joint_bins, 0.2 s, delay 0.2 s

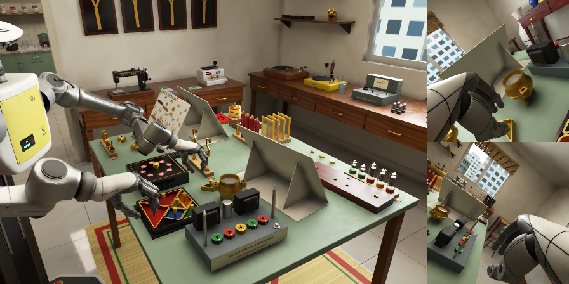R joints 23 98 -40 130 24 -18 68, 578 -346 309, 38 18 -91, 82 38 42, 27, tips 15 29 134, 25 72 136, 6 72 135, -11 73 131. L joints 43 45 -63 112 7 -78 83, 674 174 132, 25 3 -97, -96 -11 -25, 26, tips 15 -29 135, 25 -72 136, 6 -72 135, -11 -72 131. Torso joints 795. Base. Camera 770 -999 784, -2 91 -41, 100 1 -2

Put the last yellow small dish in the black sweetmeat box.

128 128 128 128 128 128 128 66 128 128 128 128 128 128 128 128 128 128 128 128 129 117 129 111 122 111 143 64 128 128 128 128 128 128 128 128 128 128 128 128 128 128 128 128
